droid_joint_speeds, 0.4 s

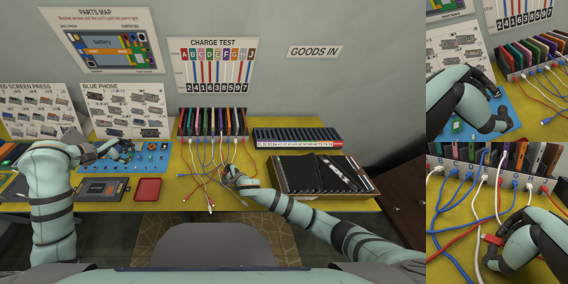R joints 17 31 -55 104 8 -58 116, 405 -52 798, 15 55 -82, 97 -26 0, 7, tips 15 25 90, 15 54 90, 5 36 62. L joints 2 26 23 130 94 -108 61, 377 285 1013, 3 -57 -82, -100 -4 0, 14, tips 14 -21 91, 14 -58 91, 6 -37 62. Torso joints 319. Base. Head 0 49. Camera 97 0 1442, 62 0 -79, 0 -100 0

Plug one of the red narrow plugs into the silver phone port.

[0.00, 0.00, 0.00, 0.00, 0.00, 0.00, 0.00, 0.93, -0.003, 0.008, 0.003, 0.001, -0.013, 0.001, 0.000, 0.000, 0.000, 0.00, 0.00, 0.00, 0.00, 0.00, 0.00, 0.00, 0.82, 0.000, 0.000, 0.000, 0.000, 0.000, 0.000, 0.000, 0.000, 0.000, 0.000, 0.000, 0.000, 0.000, 0.00, 0.00]
